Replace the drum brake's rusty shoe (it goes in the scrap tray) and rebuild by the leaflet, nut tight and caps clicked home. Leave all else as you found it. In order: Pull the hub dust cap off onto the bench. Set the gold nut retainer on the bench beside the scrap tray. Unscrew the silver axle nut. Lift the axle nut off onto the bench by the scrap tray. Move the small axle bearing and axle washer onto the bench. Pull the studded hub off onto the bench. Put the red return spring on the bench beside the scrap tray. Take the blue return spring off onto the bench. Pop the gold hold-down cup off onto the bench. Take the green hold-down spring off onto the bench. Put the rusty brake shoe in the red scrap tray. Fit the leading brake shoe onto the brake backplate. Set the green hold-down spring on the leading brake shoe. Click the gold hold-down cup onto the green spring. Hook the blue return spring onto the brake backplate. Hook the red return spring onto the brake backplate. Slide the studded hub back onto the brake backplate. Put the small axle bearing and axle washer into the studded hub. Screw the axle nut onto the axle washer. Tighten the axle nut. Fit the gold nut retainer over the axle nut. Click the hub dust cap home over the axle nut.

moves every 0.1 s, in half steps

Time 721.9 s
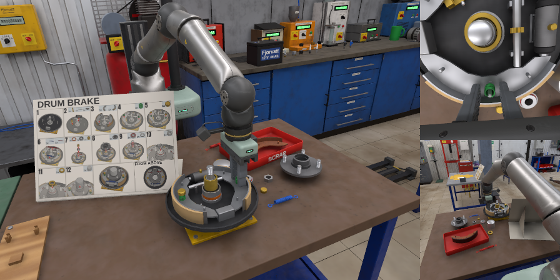C526 R514604397500600499463500593027e474510470

R500492500
R500482500
R504470501
R509460505
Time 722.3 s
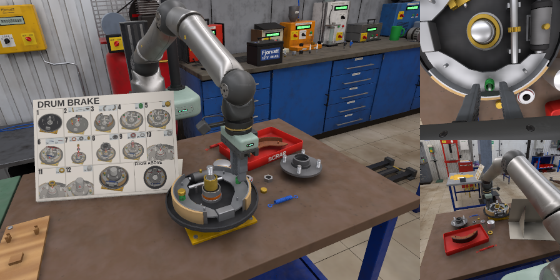C526 R515600397500600499463500593027e474508470

R523470513
R538496523
R552526532502502501505
R561550538
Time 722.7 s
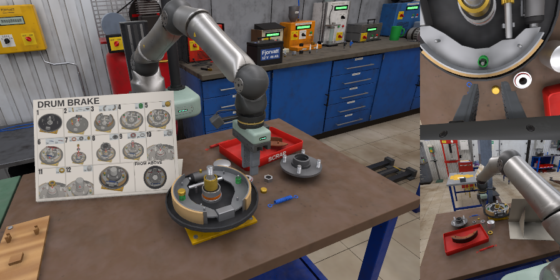C526 R524601403500600500464500593032e478508473

R558562534
R545564528
R529554519
R517538511
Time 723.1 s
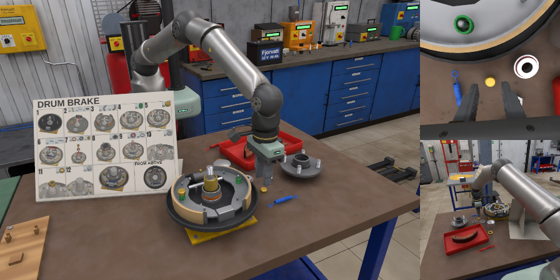C526 R533613408499600500464500593032e485515474

R507522505
hold
R500502500
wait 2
R499508497
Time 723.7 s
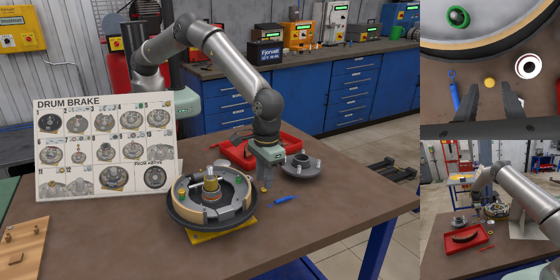C526 R533616408500600500464500593032e486517474

R499516497
R501526498
R500530500
R500522500
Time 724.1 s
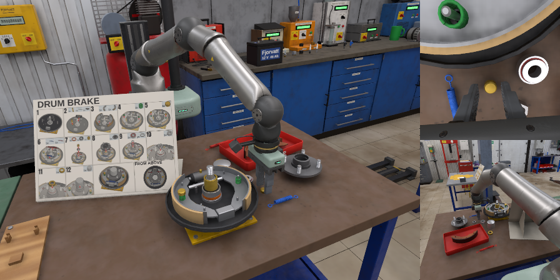C526 R533621408500600500464500593032e486520473

R500510500
hold
hold
R500500500498500499469
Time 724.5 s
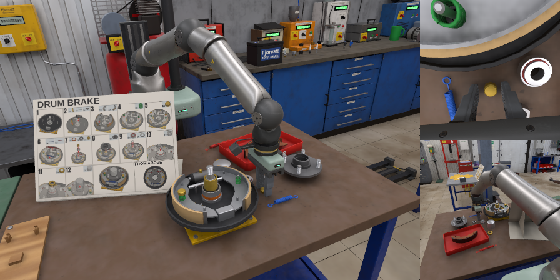C526 R533622408500600500464500593032e487521473

hold
hold
hold
hold
hold
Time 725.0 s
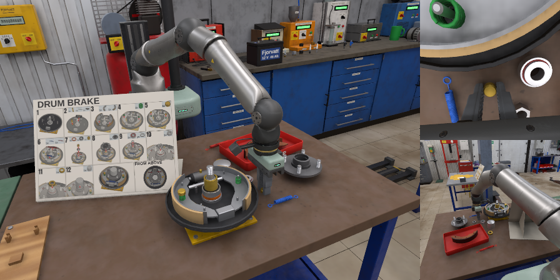C526 R533622408500600499464501593018e487520473

R500488500
R498474499
R494458498
R488442493
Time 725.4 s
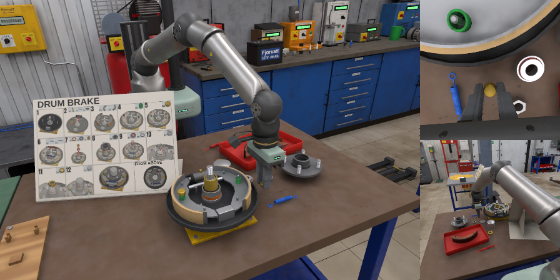C526 R533615408500600499464501593018e486517474

R475428486
R462422477
R452428469
R445440465e457474488
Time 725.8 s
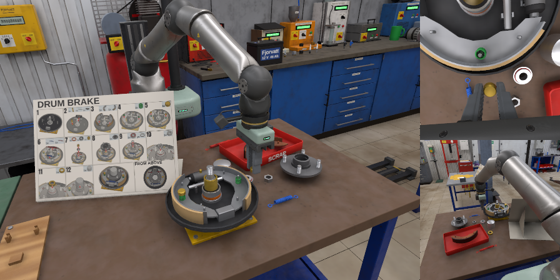C526 R523599402500600499464501593018e480508474

R444460466
R451478471502500501500
R471498481
R485512490
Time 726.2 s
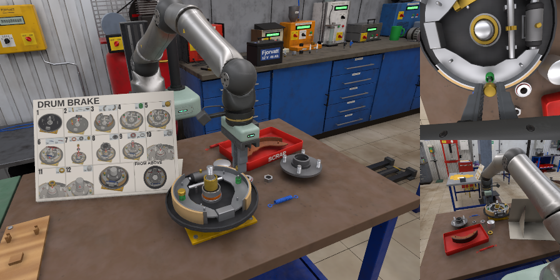C526 R515595397500600500464500593018e473506471

R493512497
hold
hold
hold
R502504501
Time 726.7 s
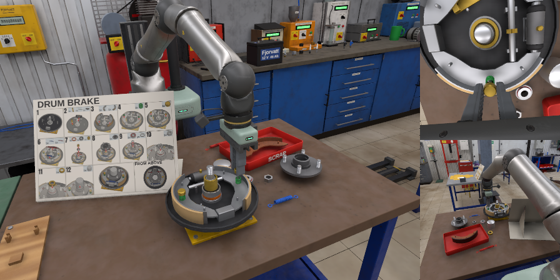C526 R514596397500600500464500593018e473506471

R502510501
R502514501
R500514500
R500512500
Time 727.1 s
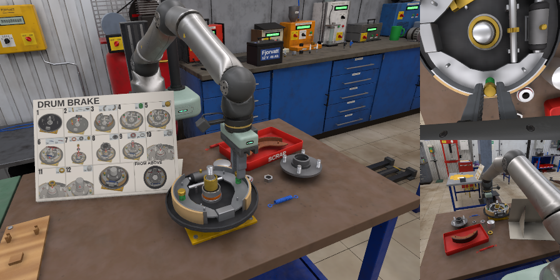C526 R514599397500600500464500593018e473508470

R500512500
R500514500
R500512500499500497500
R500516500
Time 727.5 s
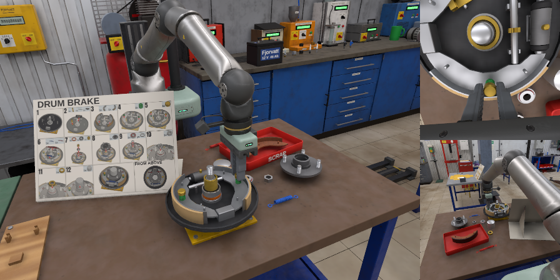C526 R514600397501600499464501593018e473508470

R500518500
hold
hold
R502512501
R502506501
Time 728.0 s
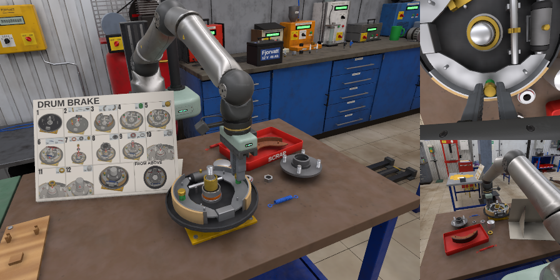C526 R514601397501600499464501593018e473508470

R502500501
R502496501
R502494501
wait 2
R502494501500500500513
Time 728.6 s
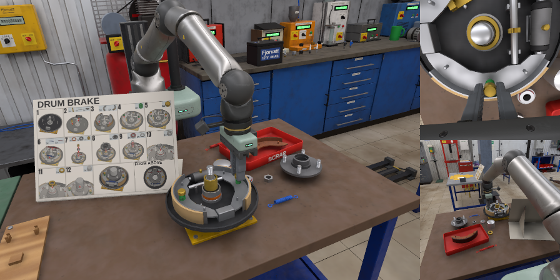C526 R514601397500600499464501593018e473508470

hold
R500496500
hold
R498496499
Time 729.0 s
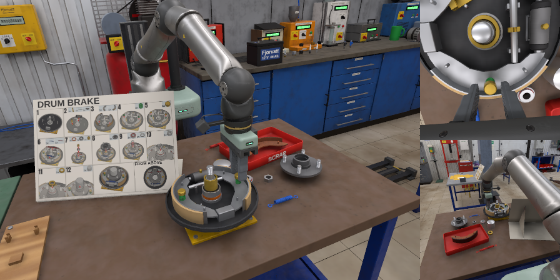C526 R514600397500600499464501593031e473507470

R500484500
R509478499
R526484499498498499500
R547502500494498498489
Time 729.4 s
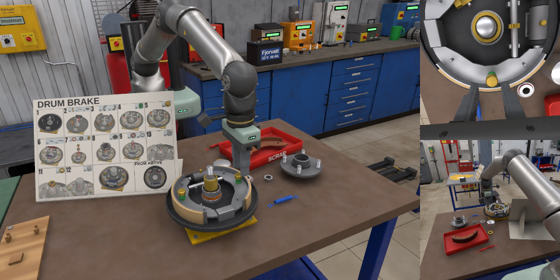C526 R517596396501600499463501593031e474507471

R566520501493500497500
R579536500494500498500
R585550500494500498500
R578556501494500498500
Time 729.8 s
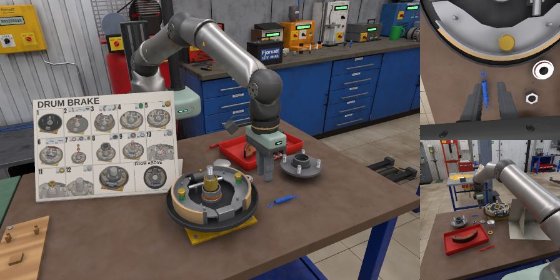C526 R534603397502600494463506593020e483518471

R564554500493500497500
R546548498493500497500
R526536499493498495500
R511522500
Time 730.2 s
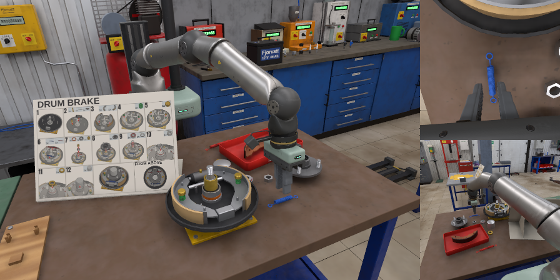C526 R544614397505599489463512592020e489529472

R503508499498500499500
hold
hold
hold
hold
